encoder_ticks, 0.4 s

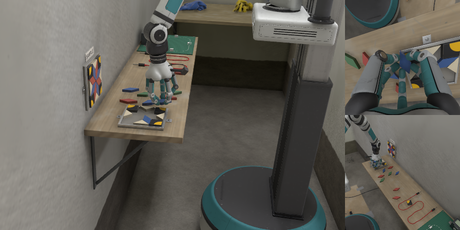R joints -35 54 97 3 36 9, 473 301 54, -11 -5 -99, 90 41 -12, 32, tips 0 -22 146, 24 -7 147, 17 22 147, -14 17 146, -14 -5 146. Torso joints 797. Base. Camera 238 1623 645, 13 -89 -44, -99 -16 4
1646,2664,3150,2077,2455,2149,32,0,-22,146,24,-7,147,17,22,147,-14,17,146,-14,-5,146,797,0,0,2048

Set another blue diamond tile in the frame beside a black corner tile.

1621,2775,2931,2102,2652,1968,16,0,-19,145,17,-6,144,12,16,144,-10,16,145,-9,-3,144,797,0,0,2048
